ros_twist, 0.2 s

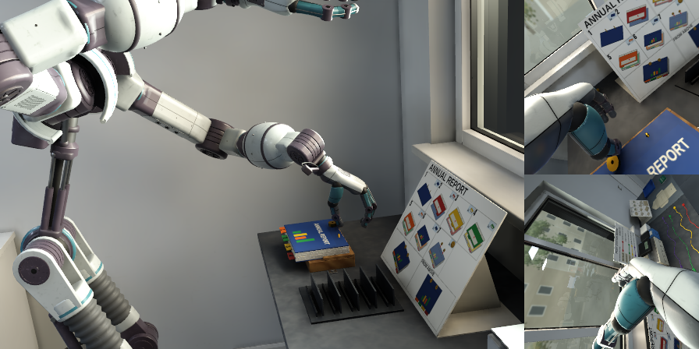R 627 -442 736, 95 30 -1, 27 -87 -41, 119, tips 21 -14 152, 30 130 154, 6 130 155. L 731 12 82, 0 0 -100, -99 16 0, 47, tips 20 -25 153, 34 -92 154, 9 -92 155. Base. Camera 396 -1630 740, 5 96 -28, 99 -8 -10

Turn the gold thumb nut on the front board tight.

right_twist: {linear: {x: 0.000, y: 0.000, z: 0.000}, angular: {x: 0.00, y: 0.00, z: 0.00}}
right_gripper: {position: 0.119}
right_thumb: {thumb_x: 0.000, thumb_y: 0.000, thumb_z: 0.000}
right_index: {index_x: 0.000, index_y: 0.000, index_z: 0.000}
right_middle: {middle_x: 0.000, middle_y: 0.000, middle_z: 0.000}
left_twist: {linear: {x: -0.110, y: 0.019, z: -0.004}, angular: {x: 0.00, y: 0.00, z: 0.00}}
left_gripper: {position: 0.047}
left_thumb: {thumb_x: 0.000, thumb_y: 0.000, thumb_z: 0.000}
left_index: {index_x: 0.000, index_y: 0.000, index_z: 0.000}
left_middle: {middle_x: 0.000, middle_y: 0.000, middle_z: 0.000}
cmd_vel: {linear: {x: 0.000, y: 0.000}, angular: {z: 0.00}}
